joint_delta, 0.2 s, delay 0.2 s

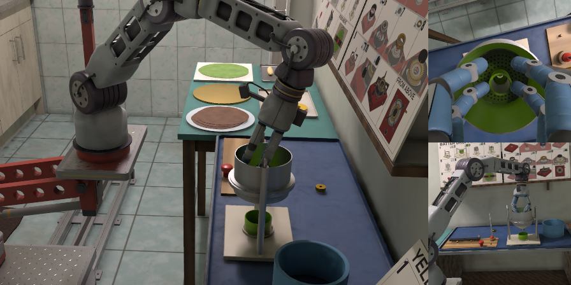R joints 40 41 62 -9 94 -118, 752 -426 197, -32 7 -94, 21 98 0, 28, tips 18 -22 147, 18 22 147, -18 22 147, -18 -22 147. Torso joints 305. Camera 694 -1388 675, -3 91 -42, 100 4 2

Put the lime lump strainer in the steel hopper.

R497524481489525502500t500500500i500500500m500500500r500500500
